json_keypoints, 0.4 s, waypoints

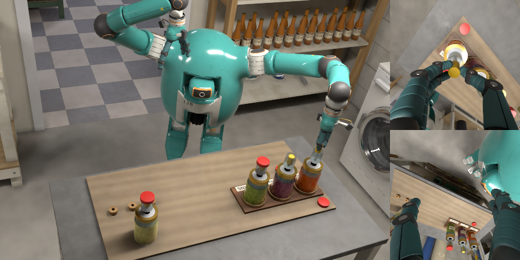R 284 -114 396, 0 0 -100, -85 53 0, 126, tips 0 -75 146, 12 74 147, -12 74 147. L 490 469 250, -2 2 -100, 93 -36 -2, 12, tips 0 16 146, 12 -12 147, -12 -15 147. Base. Camera 1769 36 1259, -78 -2 -63, -11 99 10
{"right": {"points": [283.9, -113.8, 515.8, 345.9, -152.6, 395.8, 222.0, -75.1, 395.8], "thumb": [0.0, -74.9, 145.6], "index": [11.5, 73.6, 146.7], "middle": [-11.5, 73.6, 146.7]}, "left": {"points": [492.3, 467.0, 369.5, 505.2, 463.4, 249.1, 475.0, 475.2, 249.9], "thumb": [0.0, 16.1, 145.5], "index": [11.5, -12.0, 147.1], "middle": [-11.5, -15.0, 146.7]}, "base": [0.0, 0.0, 0.000]}

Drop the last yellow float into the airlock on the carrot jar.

{"right": {"points": [283.7, -113.7, 515.9, 345.7, -152.5, 395.9, 221.8, -75.0, 395.8]}, "left": {"points": [492.4, 466.8, 358.1, 499.7, 465.4, 237.9, 481.1, 472.6, 238.3], "thumb": [0.0, 11.7, 144.3], "index": [11.5, -7.8, 145.1], "middle": [-11.5, -12.9, 146.3]}, "base": [0.1, -0.2, 0.000]}
